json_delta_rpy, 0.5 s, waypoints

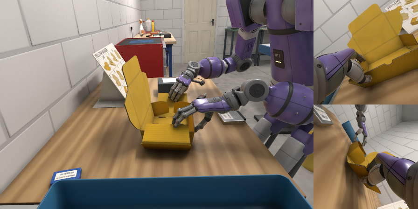R 409 -178 845, 63 25 -73, 25 83 50, 0, tips 17 38 124, 21 52 126, 4 50 124, -13 46 121. L 436 125 867, 43 -12 -90, -89 15 -44, 63, tips 18 -29 125, 21 -104 125, 6 -110 125, -13 -106 123. Base. Camera 650 695 1210, -16 -90 -39, -98 19 -4

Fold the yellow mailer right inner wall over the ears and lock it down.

{"right": {"position": {"x": 0.8, "y": 2.2, "z": -0.3}, "rotation": {"roll": -0.1, "pitch": 0.1, "yaw": 0.0}, "thumb": {"thumb_x": -3.3, "thumb_y": 22.0, "thumb_z": -9.6}, "index": {"index_x": -1.9, "index_y": -18.6, "index_z": -8.6}, "middle": {"middle_x": 0.2, "middle_y": -3.1, "middle_z": -1.9}, "ring": {"ring_x": 1.3, "ring_y": -2.3, "ring_z": -1.4}}, "left": {"position": {"x": -1.7, "y": -0.8, "z": -3.3}, "rotation": {"roll": -3.4, "pitch": 6.4, "yaw": -0.2}, "grip": 0.63, "thumb": {"thumb_x": -0.2, "thumb_y": -1.7, "thumb_z": -0.4}, "index": {"index_x": 0.1, "index_y": -2.1, "index_z": -1.0}, "middle": {"middle_x": -1.8, "middle_y": 3.1, "middle_z": 0.7}, "ring": {"ring_x": 0.9, "ring_y": 2.1, "ring_z": 0.7}}, "base": {"forward": 0.0, "left": -0.1, "turn_left": 0.0}}
